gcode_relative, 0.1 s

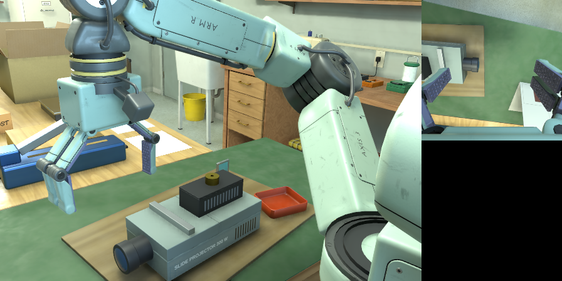R 560 81 231, 0 0 -100, 2 100 0, 119. Base. Camera 173 327 471, 61 -71 -36, -75 -66 2

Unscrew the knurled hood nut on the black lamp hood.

G91 G1 X1.5 Y-7.8 Z-0.1 A0.0 B0.0 C-3.8 S79.3
M100 (base) 0.4 0.0 0.0
